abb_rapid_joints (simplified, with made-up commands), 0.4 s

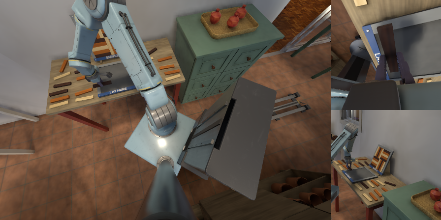R joints 34 45 42 113 -60 47 -19, 532 -34 80, 1 0 -100, 71 -71 1, 22. Torso joints 484. Camera -33 135 685, 17 -32 -93, -88 -48 0
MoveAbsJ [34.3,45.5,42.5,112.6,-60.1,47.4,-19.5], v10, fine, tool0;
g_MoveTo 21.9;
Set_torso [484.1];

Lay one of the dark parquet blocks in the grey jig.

MoveAbsJ [35.0,45.4,39.5,118.6,-62.4,40.5,-13.9], v150, fine, tool0;
g_MoveTo 0.0;
